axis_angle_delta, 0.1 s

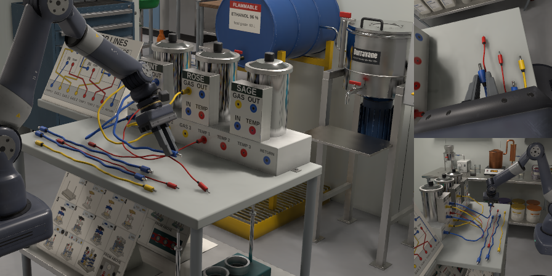R 499 -163 79, 8 -52 -85, -99 -14 0, 15. Base. Camera -716 -1407 703, 70 64 -32, 68 -73 2

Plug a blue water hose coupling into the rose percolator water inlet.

position: 0.5 0.9 3.3; rotation: -0.12 0.42 0.90 4.5; gripper: 0.0
base: 0.0 0.0 0.0
